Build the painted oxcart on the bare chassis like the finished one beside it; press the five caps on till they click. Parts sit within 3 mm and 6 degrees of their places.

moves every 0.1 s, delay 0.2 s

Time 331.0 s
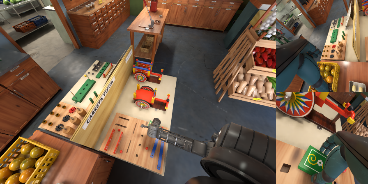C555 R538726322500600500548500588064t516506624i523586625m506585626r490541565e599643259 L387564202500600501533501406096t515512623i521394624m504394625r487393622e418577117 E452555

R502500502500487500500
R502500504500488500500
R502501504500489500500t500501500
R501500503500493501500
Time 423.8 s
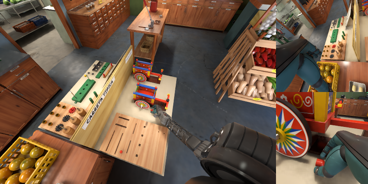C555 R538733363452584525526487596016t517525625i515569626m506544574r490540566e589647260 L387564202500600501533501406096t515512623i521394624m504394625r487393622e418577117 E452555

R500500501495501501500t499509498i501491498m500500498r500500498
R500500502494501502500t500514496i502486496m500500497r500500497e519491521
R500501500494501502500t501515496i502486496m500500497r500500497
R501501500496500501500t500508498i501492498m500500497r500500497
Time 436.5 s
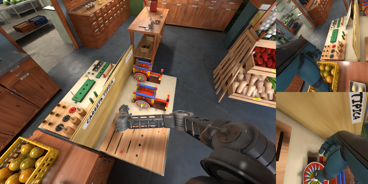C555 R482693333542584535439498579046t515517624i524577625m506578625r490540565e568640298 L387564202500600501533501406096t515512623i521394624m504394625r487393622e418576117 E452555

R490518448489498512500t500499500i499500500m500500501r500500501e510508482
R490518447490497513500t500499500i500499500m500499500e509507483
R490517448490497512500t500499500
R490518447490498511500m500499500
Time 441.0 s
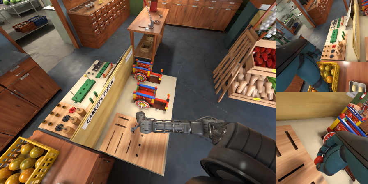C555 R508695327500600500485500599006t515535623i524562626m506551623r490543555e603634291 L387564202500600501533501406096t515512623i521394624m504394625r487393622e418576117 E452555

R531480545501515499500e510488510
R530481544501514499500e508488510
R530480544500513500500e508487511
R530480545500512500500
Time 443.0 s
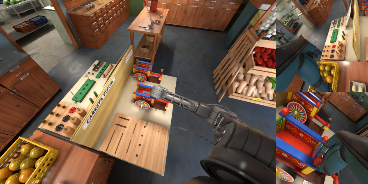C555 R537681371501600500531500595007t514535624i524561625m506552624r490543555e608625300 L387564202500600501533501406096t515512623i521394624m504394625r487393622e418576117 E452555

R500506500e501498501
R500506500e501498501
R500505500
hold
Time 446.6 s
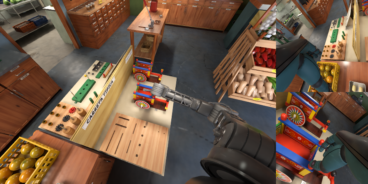C555 R538675371501600500531500595036t543539622i526594625m506585629r490539578e609623301 L387564202500600501533501406096t515512623i521394624m504394625r487393622e418577117 E452555

Rt488526479i500509492r498551481
Rt492508495i499501500m500508492r499516488
Rt497492507i493477517m499479513r500496503
Rt493477513i490443527m499430516r502448518
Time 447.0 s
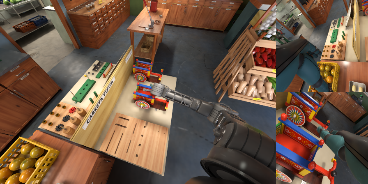C555 R538675371501600500531500595027t560602575i526639602m504649607r483640603e609623301 L387564202500600501533501406096t515512623i521394624m504394625r487393622e418577117 E452555

Rt482464511i492421520m501400485r506408497
Rt469455500i498435506m503421455r507413459
Rt472464493i500464498m502463456r505451448
Rt482478495i501488498
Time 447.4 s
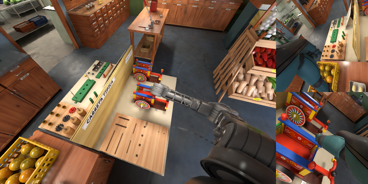C555 R538675371501600500531500595000t550582588i516588628m504580622r485588620e609623301 L387564202500600501533501406096t515512623i521394624m504394625r487393622e418577117 E452555

Rt493492497i500497499m500498493
Rt498497498m500500496r500500496
R500499499506500500500t498498498i500496499
R500497498516500500500
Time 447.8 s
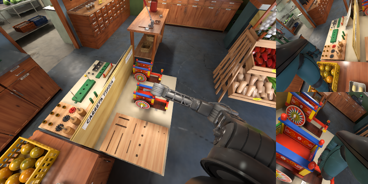C555 R538675371501600500531500595000t524547582i517552626m506543578r490540568e609623301 L387564202500600501533501406096t515512623i521394624m504394625r487393622e418577117 E452555

R500505497522500500500t499499500
R499516497523500499500t499499500e503507486
R499519497517500499500e500507490
R499512499
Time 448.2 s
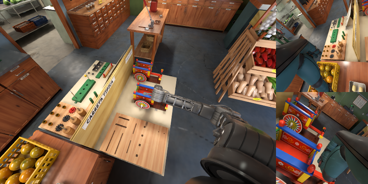C555 R538676371501597523531477592000t522544580i517548625m506544575r490540566e612624296 L387564202500600501533501406096t515512623i521394624m504394625r487393622e418577117 E452555

R500507500
R500505500
R500505499
R501507497i500499500
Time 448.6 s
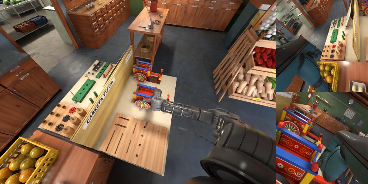C555 R537681371502594534530467589000t521544580i517548625m506544575r490540566e611626295 L387564202500600501533501406096t515512623i521394624m504394625r487393622e418577117 E452555

R501509496
R501510495
R501511495
hold
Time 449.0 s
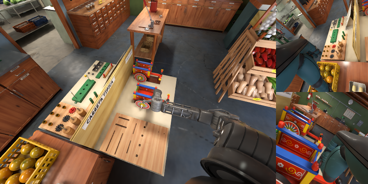C555 R537681371501594535531466589000t521544580i517548625m506544575r490540566e611627294 L387565202500600501533501406096t515512623i521394624m504394625r487393622e418577117 E452555

hold
R501497499
R501484505
R506480525
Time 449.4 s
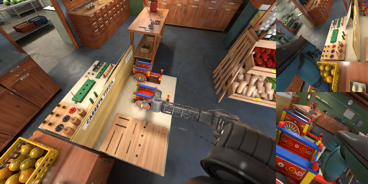C555 R537681370501594534530467589000t521544580i517547624m506544575r490540566e611626294 L387565202500600501533501406096t515512623i521394624m504394625r487393622e418577117 E452555

R512484543e500487517
R516492550500501500500e497488518
R516498548e494492516
R511508533
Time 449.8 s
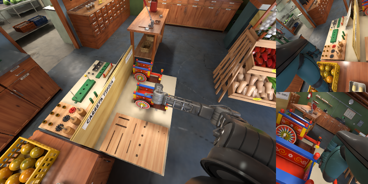C555 R541675383502594534530467589000t521544580i517547624m506544575r490540566e611623298 L387564201500600501533501406096t515512623i521394624m504394625r487393622e418577117 E452555

R505515517
R501515505
R500510501
R501507500
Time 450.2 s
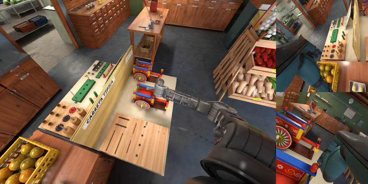C555 R545678395502594533531468589000t521544580i517547624m506544575r490540566e608622303 L387564201500600501533501406096t515512623i521394624m504394625r487393622e418577117 E452555

R500505499
R500506498
R500509496500501500500i500502501
R501511495
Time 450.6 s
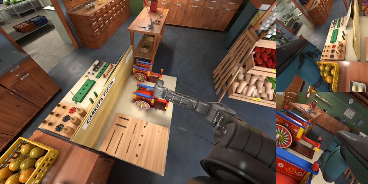C555 R545681395502594534531467589000t521544580i517546624m506544575r490540566e607623302 L387564202500600501533501406096t515512623i521394624m504394625r487393622e418577117 E452555

R501513494499500500500
hold
hold
R500501498i500499500
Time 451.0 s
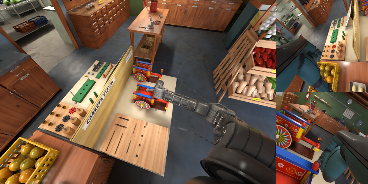C555 R545681395502594535532466589000t521544580i517549625m506544575r490540566e607624301 L387565202500600501533501406096t515512623i521394624m504394625r487393622e418577116 E452555

R498490501
R485482508e490498511
R470480514e476503515
R457488515e462511515
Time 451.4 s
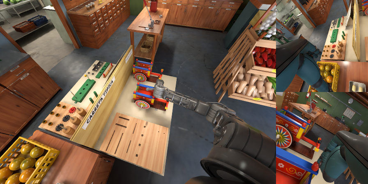C555 R544678395502594534532467589000t521544580i517548624m506544575r490540566e607623302 L387564201500600501533501406096t515512623i521394624m504394625r487393622e418577117 E452555

R451497514500501500500e452514513
R448499515e447512512
R448499515e446507511
R452501514e449503510
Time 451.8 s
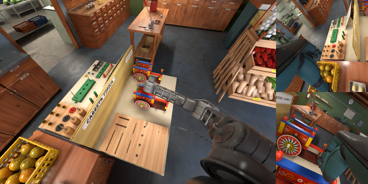C555 R525674402502594534533467589000t521544580i518547624m506544575r490540566e592627308 L387564201500600501533501406096t515512623i521394624m504394625r487393622e418577117 E452555

R458503513
R472509508
R486515503
R497515501
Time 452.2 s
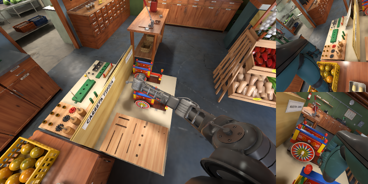C555 R505676408503594534533467589000t521544580i518547624m506544575r490540566e567629312 L387564202500600501533501406096t515512623i521394624m504394625r487393622e418577117 E452555

R500509501
R501506500
R500506499
R501508497
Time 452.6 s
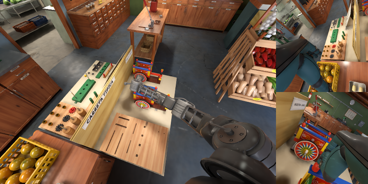C555 R504681408502594534533467589000t521544580i518547624m506544575r490540566e565629312 L387564202500600501533501406096t515512623i521394624m504394625r487393622e418577117 E452555

R502511496
R502514494499501500500
R502516494
R503515494
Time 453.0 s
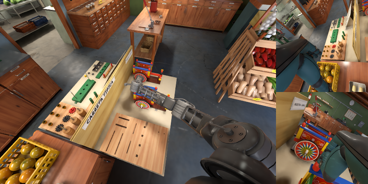C555 R504681408502594535533466588000t521544580i517548625m506544575r490540566e565630311 L387565202500600501533501406096t515512623i521394624m504394625r487393622e418577116 E452555

hold
R503515494
hold
R503513495
R502501497
R499488497
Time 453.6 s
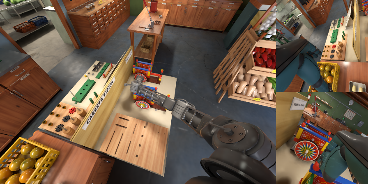C555 R504681408502593536534466588000t521544580i517549625m506544575r490540566e565630311 L387565202500600501533501406096t515512623i521394624m504394625r487393622e418577116 E452555

R493481483i499499500
R487481465e511506493
R486492449500501500500i500501500e510510487
R486499449e505512484
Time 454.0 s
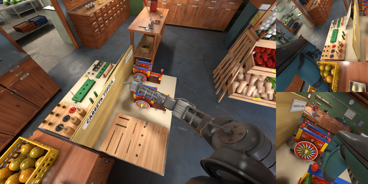C555 R502676403502594534533467588000t521544580i517547624m506544575r490540566e567631310 L387564202500600501533501406096t515512623i521394624m504394625r487393622e418576116 E452555

R489509463
R494516480i500499500
R499515493i500498500
R500510498i500499500
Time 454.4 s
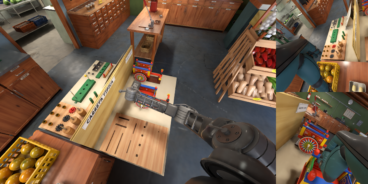C555 R497676385502594534534467588000t521544580i517548624m506544575r490540566e569635305 L387564201500600501533501406096t515512623i521394624m504394625r487393622e418577117 E452555

R500507500i500501500
R500506499
R501507498
R502510497
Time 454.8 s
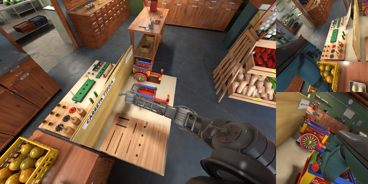C555 R497681384503594534534467588000t521544580i517547624m506544575r490540566e568636303 L387564202500600501533501406096t515512623i521394624m504394625r487393622e418577117 E452555

R502512496
R503514495i500501501
R503513495498501499500
R503514495i499503501
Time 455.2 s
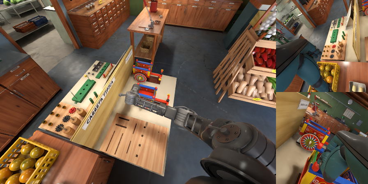C555 R497682384502594535534466588000t521544580i518546624m506544575r490540566e569637303 L387565202500600501533501406096t515512623i521394624m504394625r487393622e418577116 E452555

R502514495498500499500
Ri499500500
hold
R503511497i500499500
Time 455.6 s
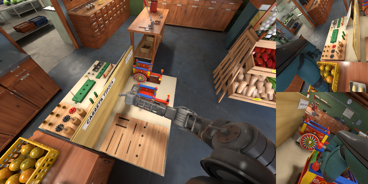C555 R496682383502594535535466587000t521544580i517549625m506544575r490540566e568637302 L387565202500600501533501406096t515512623i521394624m504394625r487393622e418577116 E452555

R502500499
R503486503i500499500
R516473512e515492511
R532466520e530487513
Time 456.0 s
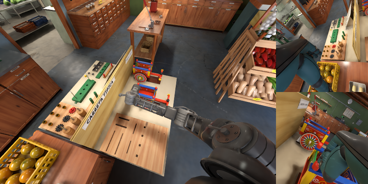C555 R497681383503594534535467588000t521544580i517548625m506544575r490540566e568637303 L387565202500600501533501406096t515512623i521394624m504394625r487393622e418577117 E452555

R545469523e538486511
R549473523e541485508
R550475523e541483507
R547476521e537481506
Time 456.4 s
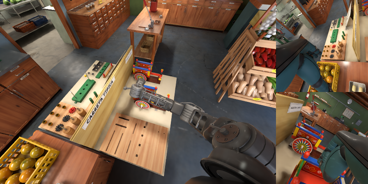C555 R509669390503594534535467588000t521544580i517548625m506544575r490540566e579632307 L387564201500600501533501406096t515512623i521394624m504394625r487393622e418577117 E452555

R535476516
R521476510
R510485505
hold
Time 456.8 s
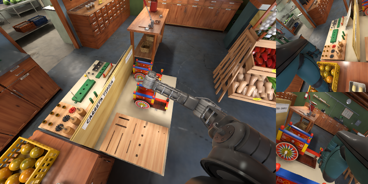C555 R528657399503594534534467588000t521544580i517548625m506544575r490540566e595624310 L387564201500600501533501406096t515512623i521394624m504394625r487393622e418576116 E452555

hold
hold
hold
Rt499501508i499509503m500500504r500500501
